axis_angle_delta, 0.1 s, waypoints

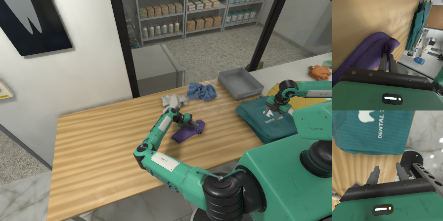R 420 -320 200, -1 0 -100, -94 -35 1, 49. L 600 48 38, -31 -79 -52, -19 -49 85, 7. Base. Camera -24 441 990, 64 -19 -74, -30 -95 -2

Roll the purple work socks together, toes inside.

right position: 0.0 0.0 0.0; rotation: -0.85 0.45 0.28 0.5
left position: 0.2 1.0 0.0; rotation: 0.02 0.07 1.00 5.8; gripper: 0.7
base: -0.1 0.0 0.0
